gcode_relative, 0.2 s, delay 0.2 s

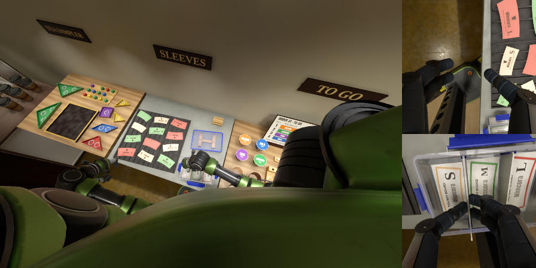R 259 6 74, -3 -5 -100, -39 -92 6, 0, tips 0 -8 145, 12 6 146, -12 6 146. L 314 421 217, 9 13 -99, 80 -61 -1, 45, tips 0 32 145, 12 -31 146, -12 -30 147. Base. Camera 90 -13 954, 40 -10 -91, -23 -97 0

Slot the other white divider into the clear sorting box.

T1 G91 G1 X-0.5 Y0.3 Z-12.5
T2 G91 G1 X0.0 Y0.0 Z0.0 A0.0 B0.0 C0.0 S45.5
